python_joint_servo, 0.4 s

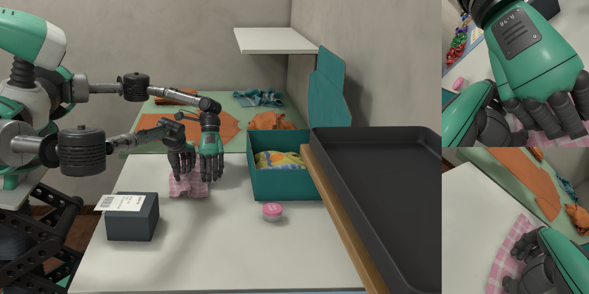R joints 111 33 -103 99 105 -43 -25, 517 32 816, 6 0 -100, 12 99 1, 36, tips 15 21 124, 21 72 125, 4 72 125, -12 73 122, -27 75 109. L joints 100 26 -88 68 116 -65 -57, 604 21 816, 0 0 -100, 2 100 0, 36, tips 15 -22 124, 21 -72 125, 4 -72 125, -12 -73 122, -28 -75 109. Torso joints 144. Base. Camera 597 -1155 1418, 4 92 -40, 100 -5 0
right.servo_j([1.935, 0.568, -1.802, 1.722, 1.834, -0.750, -0.436])
right.gripper.move(0.036)
right.move_thumb(0.015, 0.021, 0.124)
right.move_index(0.021, 0.072, 0.125)
right.move_middle(0.004, 0.072, 0.125)
right.move_ring(-0.012, 0.073, 0.122)
right.move_little(-0.027, 0.075, 0.109)
left.servo_j([1.737, 0.455, -1.533, 1.186, 2.027, -1.137, -0.993])
left.gripper.move(0.036)
left.move_thumb(0.015, -0.022, 0.124)
left.move_index(0.021, -0.072, 0.125)
left.move_middle(0.004, -0.072, 0.125)
left.move_ring(-0.012, -0.073, 0.122)
left.move_little(-0.028, -0.075, 0.109)
torso.move(0.144)
base.move(0.000, 0.000, 0.000)

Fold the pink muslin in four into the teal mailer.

right.servo_j([1.932, 0.567, -1.803, 1.719, 1.833, -0.750, -0.438])
right.gripper.move(0.031)
right.move_thumb(0.015, 0.025, 0.125)
right.move_index(0.021, 0.070, 0.126)
right.move_middle(0.004, 0.068, 0.125)
right.move_ring(-0.012, 0.068, 0.122)
right.move_little(-0.027, 0.071, 0.109)
left.servo_j([1.734, 0.453, -1.533, 1.181, 2.027, -1.136, -0.997])
left.gripper.move(0.031)
left.move_thumb(0.015, -0.025, 0.124)
left.move_index(0.021, -0.069, 0.125)
left.move_middle(0.004, -0.069, 0.125)
left.move_ring(-0.012, -0.069, 0.122)
left.move_little(-0.028, -0.071, 0.109)
